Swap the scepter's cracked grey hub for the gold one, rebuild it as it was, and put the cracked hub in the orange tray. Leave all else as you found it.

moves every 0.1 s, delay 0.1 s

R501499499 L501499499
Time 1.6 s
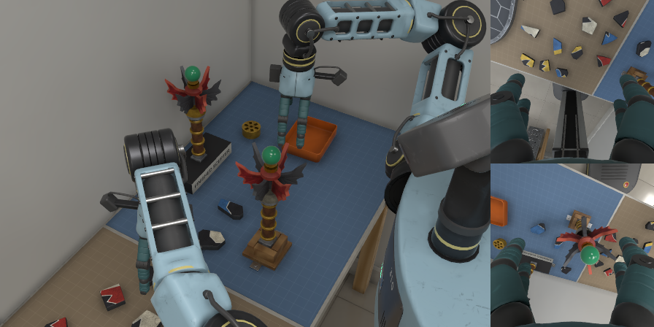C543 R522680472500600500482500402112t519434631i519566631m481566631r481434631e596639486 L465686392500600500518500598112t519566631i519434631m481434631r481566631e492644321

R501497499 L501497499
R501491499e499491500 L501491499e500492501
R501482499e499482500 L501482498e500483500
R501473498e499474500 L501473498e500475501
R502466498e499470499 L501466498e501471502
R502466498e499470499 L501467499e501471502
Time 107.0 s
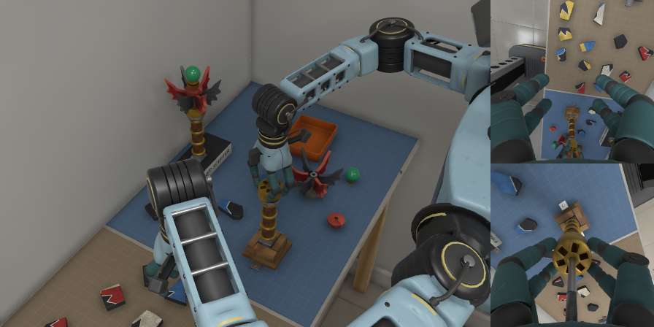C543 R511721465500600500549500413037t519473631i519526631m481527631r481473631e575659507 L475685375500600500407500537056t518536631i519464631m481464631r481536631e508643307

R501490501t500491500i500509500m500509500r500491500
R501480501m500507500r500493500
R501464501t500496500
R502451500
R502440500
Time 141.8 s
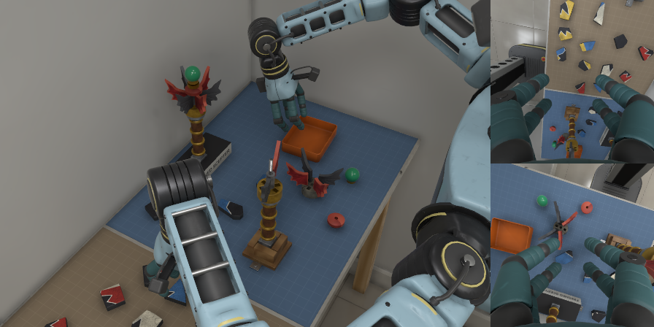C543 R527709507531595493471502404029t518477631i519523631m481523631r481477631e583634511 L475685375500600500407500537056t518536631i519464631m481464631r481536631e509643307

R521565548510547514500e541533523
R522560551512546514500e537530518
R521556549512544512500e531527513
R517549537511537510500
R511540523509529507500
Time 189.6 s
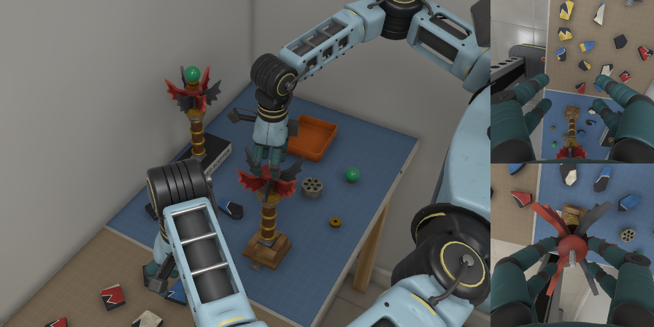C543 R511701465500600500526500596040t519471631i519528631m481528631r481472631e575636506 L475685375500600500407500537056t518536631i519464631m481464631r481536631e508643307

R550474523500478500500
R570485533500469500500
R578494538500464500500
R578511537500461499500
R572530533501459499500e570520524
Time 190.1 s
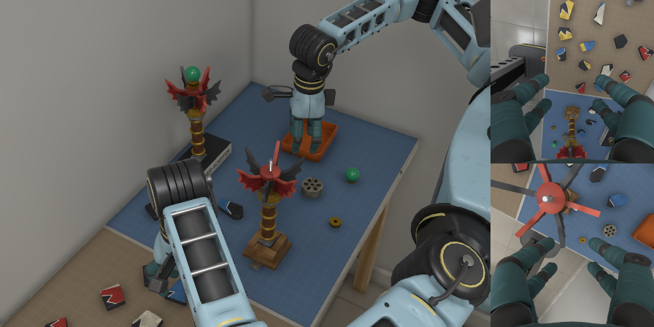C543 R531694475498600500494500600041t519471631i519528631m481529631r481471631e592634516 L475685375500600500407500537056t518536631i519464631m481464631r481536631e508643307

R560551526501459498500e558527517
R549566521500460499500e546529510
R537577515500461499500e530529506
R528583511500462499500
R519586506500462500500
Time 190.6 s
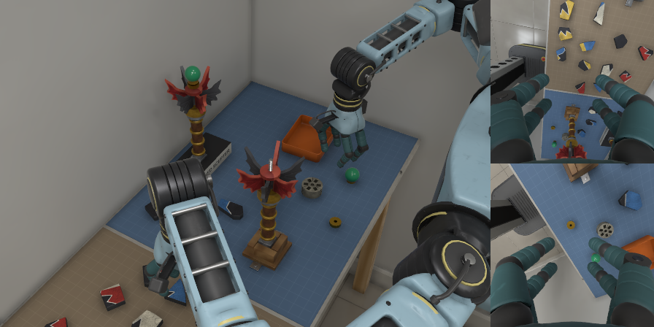C543 R551716484499600500443500583041t519471631i519528631m481529631r481471631e615644523 L475685375500600500407500537056t518536631i519464631m481464631r481536631e508643307

R512587503500462500500
R506587501500463500500
R503584500500465500500
R502571499500470501500e473525494
R502555499500477501500
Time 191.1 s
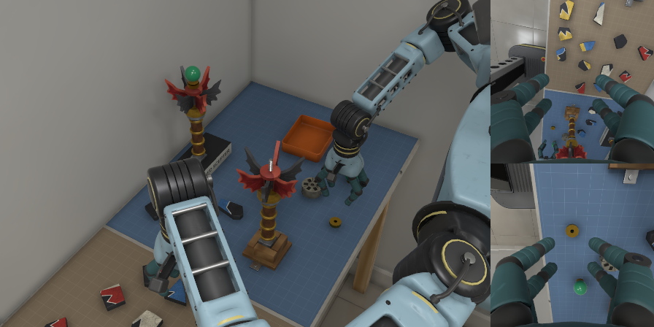C543 R555750486501600499411501546041t519471631i519528631m481529631r481471631e611655523 L475685375500600500407500537056t518536631i519464631m481464631r481536631e508642307

R502534500501485501500
hold
R501506500500497501500
hold
hold
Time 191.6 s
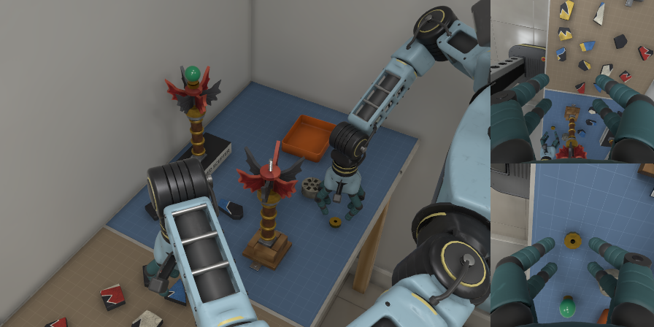C543 R555761486500600500405500530041t519471631i519528631m481529631r481471631e605660521 L475685375500600500407500537056t518536631i519464631m481464631r481536631e508643307

hold
R500509499t500506500i500495501m500494500r500505501
R500518499t500511500i500490501r500511501
R500525499t500506499i500494500r500510500
R500526499t500505500i500495500m500494500r500506500
R501525499i500498499m500498499r500502499
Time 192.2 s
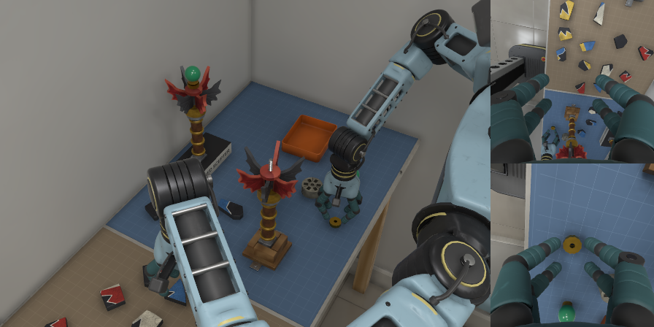C543 R555766486500600500405500530026t519480631i519521631m481524631r481479632e604663520 L475685375500600500407500537056t518536631i519464631m481464631r481536631e508643307

R501521500t500504499i500494498m500494498r500505498
R501514500t500501500i500499500m500499500r500501500
Rt500503499i500495499m500494499r500505499
Rr500505499
Rt500499501i500501501m500499501r500499501
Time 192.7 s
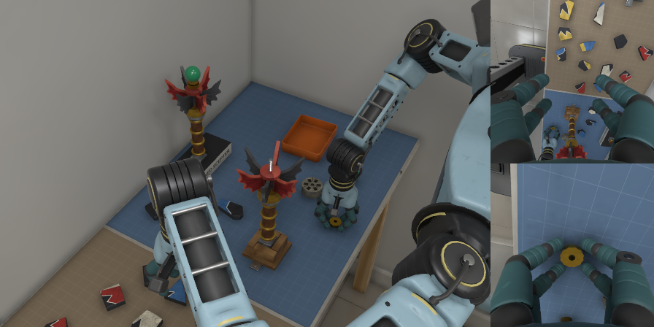C543 R555773486500600500405500530019t519483631i519517630m481519631r481483631e601667519 L475685375500600500407500537056t518536631i519464631m481464631r481536631e508643307

R501500500t500498501i500502501r500497501
Rm500502501
Rt500505500i500496500m500495500r500504500
hold
Rt500506500m500495500
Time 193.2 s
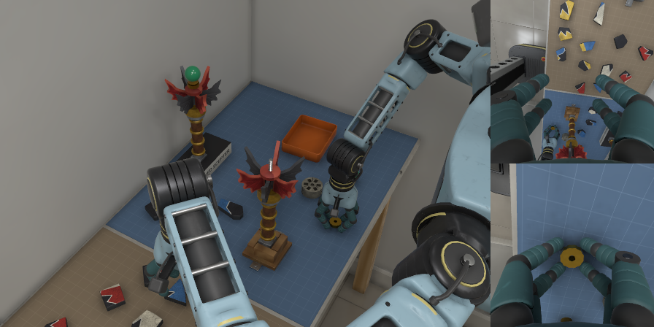C543 R555774485500600500405500530018t519483631i519517631m481517631r481484631e601667519 L475685375500600500407500537056t518536631i519464631m481464631r481536631e508643307

Rt500505500i500496500m500495500r500504500
Rt500501500i500499500m500498500r500501500
Rt500504498i500494498m500493498r500507498
R501498500t500506497i500491497m500490496r500509496
R501487500i500491497
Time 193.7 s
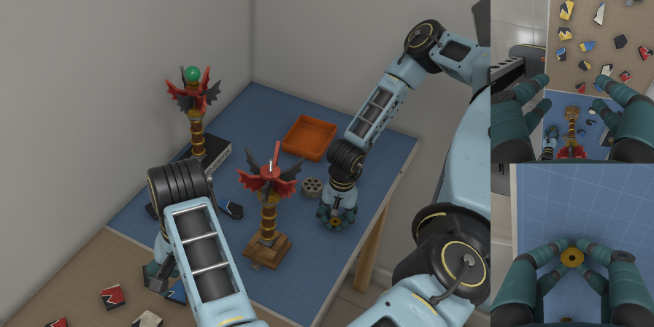C543 R555774486500600500405500530007t519489631i519512631m481511631r481489631e601667519 L475685375500600500407500537056t518536631i519464631m481464631r481536631e508643307

R501472500r500508497
R501453500500498500500t499505498i500493497
R501440499500495500500i500492497m500492496r500508497
R501431499500491500500t500506498i500491496m500491496r500509496
R501427499500489500500i500490495m500490495r500510495e521465507
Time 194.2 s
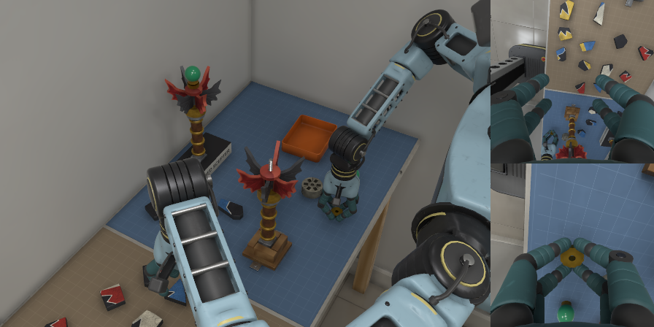C543 R555762486500600500404500528002t519491630i519509630m481508630r481492630e605661521 L475685375500600500407500537056t518536631i519464631m481464631r481536631e508643307

R501426499500487500500
R501426499500487499500
R499426498500486499500i500491496
R495427497500486499500
R489428494500486499500
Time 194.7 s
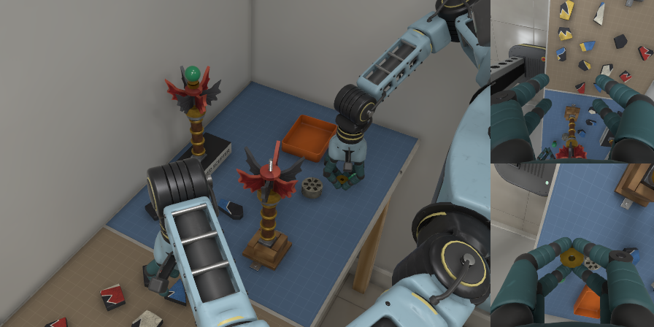C543 R554733485499600500401499513000t519492630i519508629m481507630r481492630e615649523 L475685375500600500407500537056t518536631i519464631m481464631r481536631e508643307

R482430491500486499500
R476431488500486499500e479471495
R471433486500485500500e472470492
R464438483500485500500
R457445481500485500500
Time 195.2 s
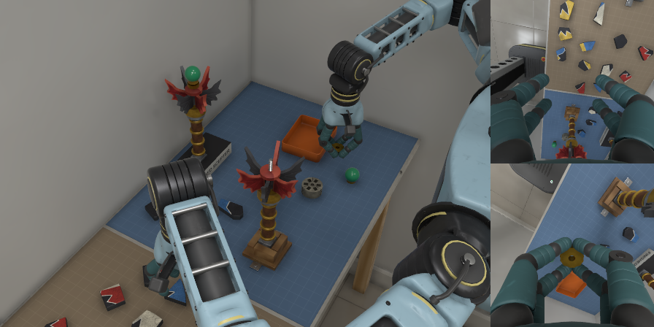C543 R547706482500600500400500494000t519492630i519508629m481507630r481492630e612639522 L475685375500600500407500537056t518536631i519464631m481464631r481536631e508643307

R448458479500485500500
R440470478500485500500
R436482477500485500500
R435490477500486501500
R442495480500488501500e449498468
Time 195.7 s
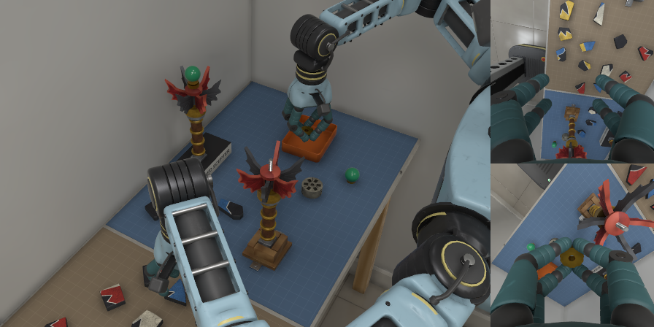C543 R527690475501600500404501474000t519492630i519508629m481507630r481492630e592631515 L475685375500600500407500537056t518536631i519464631m481464631r481536631e508643307

R454498484500491501500
R471499490500494502500
hold
hold
R500500500
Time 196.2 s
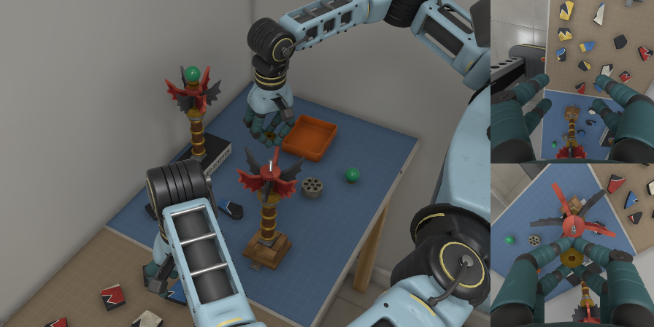C543 R509689469500600500408500462000t519492630i519508629m481507630r481492630e577631506 L475685375500600500407500537056t518536631i519464631m481464631r481536631e508643307

hold
hold
R504508493
R508517487
R509523486
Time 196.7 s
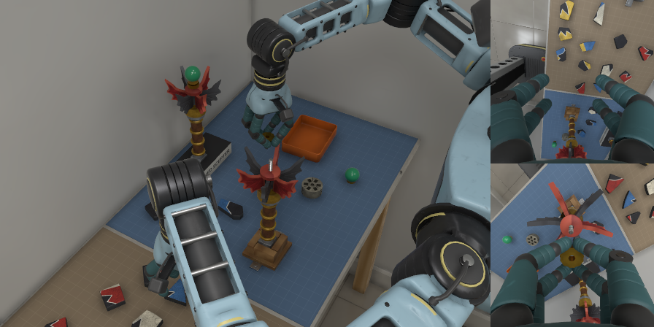C543 R509689469500600500408500462000t519492630i519508629m481507630r481492630e577631505 L475685375500600500407500537056t518536631i519464631m481464631r481536631e508643307

R507523490
R504520495
R502518498
R502520500
R502522500
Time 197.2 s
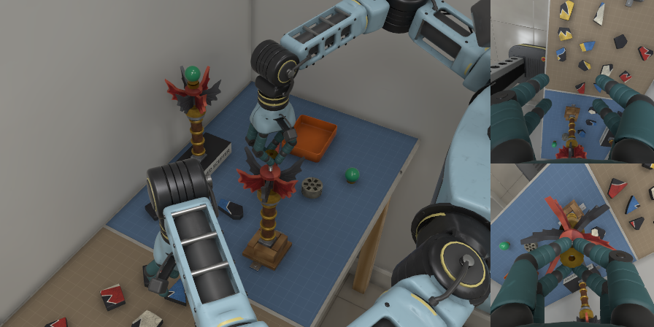C543 R510698465500600500408500462000t519492630i519508629m481507630r481492630e575634506 L475685375500600500407500537056t518536631i519464631m481464631r481536631e508643307

R502518500
hold
hold
hold
hold
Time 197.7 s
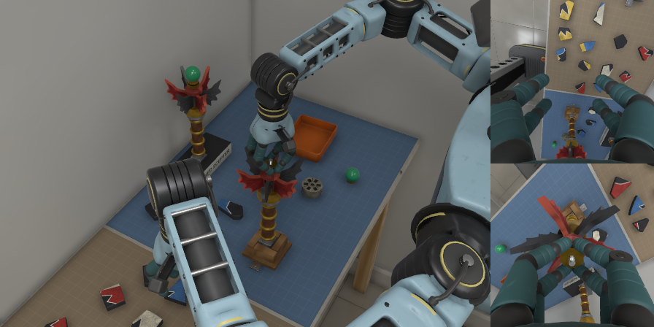C543 R511704465500600500408500462000t519492630i519508629m481507630r481492630e575637506 L475685375500600500407500537056t518536631i519464631m481464631r481536631e508643307

hold
R501500501500508500500
R501500501500518500500
R502500500500538500500e499495498
R502500500500557500500t499506497m500490496r500510496
R502500500500570500500
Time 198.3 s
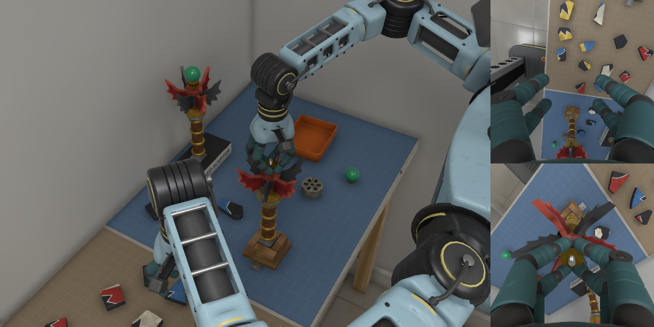C543 R511704465500600500403500477000t519492630i519508629m481507630r481492629e575636506 L475685375500600500407500537056t518536631i519464631m481464631r481536631e508643307

R501500500500577500500e500491497
R501500501500579500500
R501500500500580501500
R501500501500580501500
R502500500500581501500e499491496
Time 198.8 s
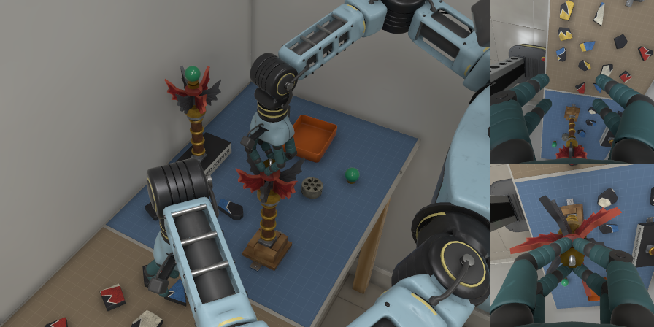C543 R511704465500600500428500570000t519492630i519508629m481508630r481492630e574633504 L475685375500600500407500537056t518536631i519464631m481464631r481536631e508643307

R502500500500581500500
R501500501500581500500
R501500501500580500500
R501500501500580501500e499489494
R501500500500580501500
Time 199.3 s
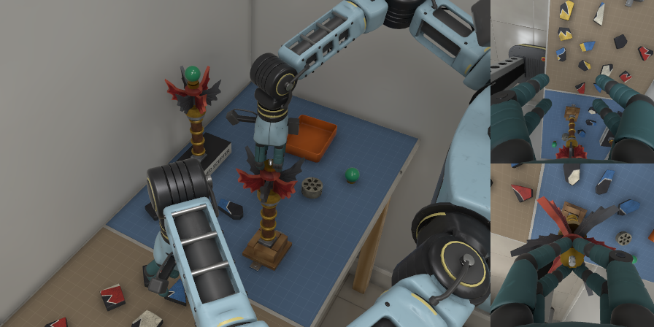C543 R511704465500600500539499592000t519492630i519508629m481508630r481492630e574629503 L475685375500600500407500537056t518536631i519464631m481464631r481536631e508643307

R502500500500580500500
R502500500500580500500
R501500501500581500500e498488492
R501500501500581500500
R501500501500581500500
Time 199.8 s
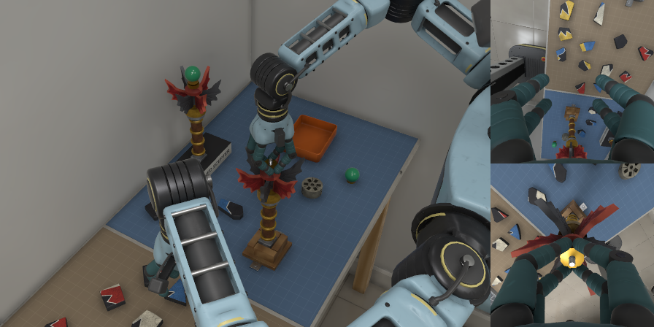C543 R511704465500600500598500520000t519492630i519508629m481508630r481492630e574625501 L475685375500600500407500537056t518536631i519464631m481464631r481536631e508643307

R502500500500580500500
R502500500500580500500e498485488
R501500500500580500500t499505498m500489495
R501500500500580500500
R501500501500581500500e498490490
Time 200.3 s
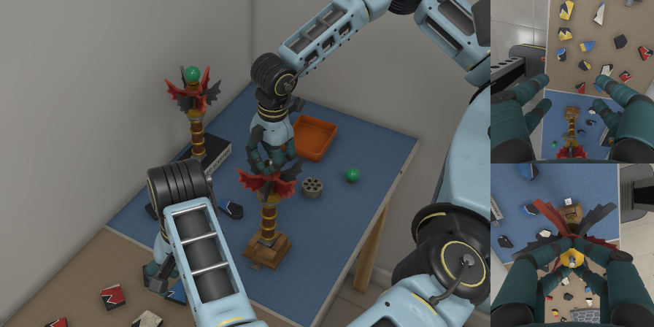C543 R511704465500600500563500422000t519492630i519508629m481508630r481492630e574619497 L475685375500600500407500537056t518536631i519464631m481464631r481536631e508643307

R501500501500581500500
R502500501500581500500
R502500501500576500500
R502500501500556500500
hold
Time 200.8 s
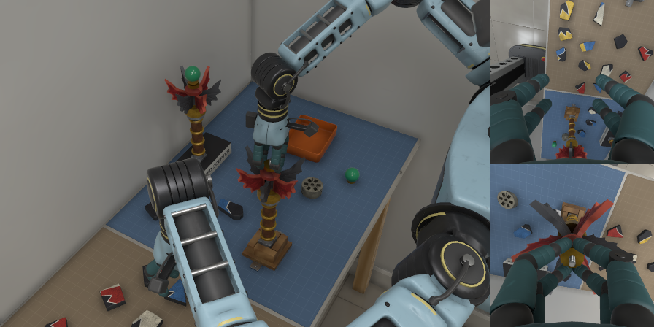C543 R511704465500600500453500412000t519492630i519508629m481508630r481492630e573613491 L475685375500600500407500537056t518536631i519464631m481464631r481536631e508643307

R501500500500514500500
hold
hold
hold
R502500500500499500500t500504499i500493497m500491496r500507497
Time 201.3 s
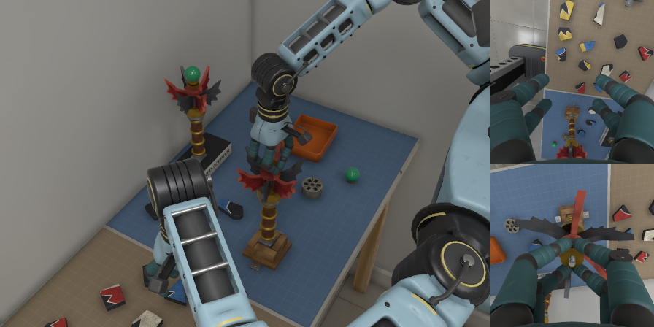C543 R511704465500600500436500423000t519492630i519508629m481508630r481492630e573612491 L475685375500600500407500537056t518536631i519464631m481464631r481536631e508643307

R502500500500498500500t500501500i500498499m500497499r500503499
R502500500500495500500t500499500i500501500m500501500r500499500
R501500501500490500500t500497500i500503500m500503500r500497500
R501500501500470500500t500495500i500504500m500505500r500496500
R501500501500449500500
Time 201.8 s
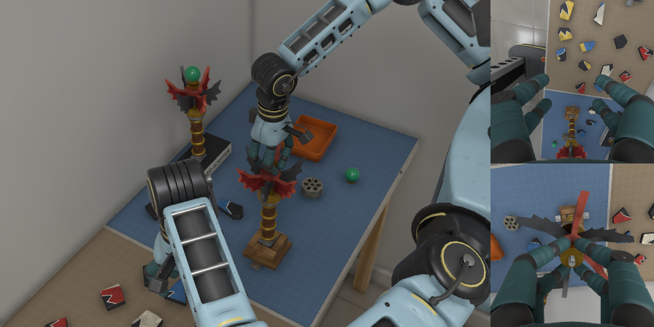C543 R511704465500600500442500419005t519490630i519511630m481509630r481490630e573613491 L475685375500600500407500537056t518536631i519464631m481464631r481536631e508643307

R502500501500433500500i500503500
R502500500500425500500r500499500
R502500500500422500500i500499500
R501499500499421500500t499499500i500500501m500502500r500498500
R501499501499421500500
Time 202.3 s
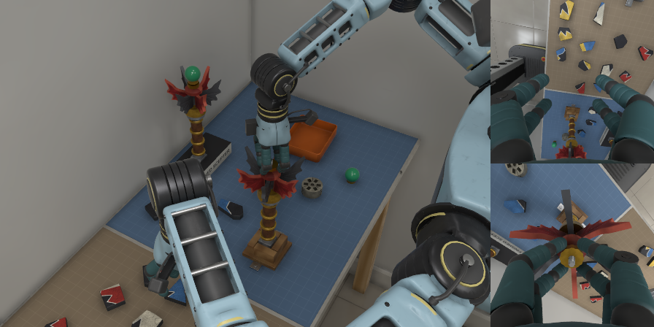C543 R511704465500600500529500404011t519486630i519514630m481513630r481487630e574618496 L475685375500600500407500537056t518536631i519464631m481464631r481536631e508643307

R501499501500421500500i500501500
R501500501500421501500t500499500i500501500
R501500500500421501500
R502500500500421500500
R502500500500420500500e500510505
